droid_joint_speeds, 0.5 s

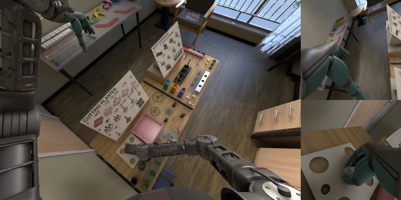R joints 22 14 -92 91 7 -41 24, 205 139 21, 0 0 -100, 32 95 0, 24, tips 15 26 125, 24 65 126, 6 66 126, -10 41 66. L joints 79 27 -43 77 50 -94 22, 679 186 600, 0 0 -100, -98 18 0, 96, tips 15 12 123, 21 -106 124, 4 -106 125, -13 -107 122. Torso joints 552. Base. Head -10 66. Camera 219 -10 893, 40 -7 -91, -17 -99 0

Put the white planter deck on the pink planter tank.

[0.01, 0.02, 0.01, 0.08, 0.02, -0.06, -0.01, 0.95, 0.006, 0.063, -0.026, -0.006, -0.030, -0.012, -0.002, -0.029, -0.013, 0.000, 0.000, -0.008, 0.00, 0.00, 0.00, 0.00, 0.00, 0.00, 0.00, 0.00, 0.000, 0.000, 0.000, 0.000, 0.000, 0.000, 0.000, 0.000, 0.000, 0.000, 0.000, 0.000, 0.000, 0.000, 0.000, 0.000, 0.00, 0.00]
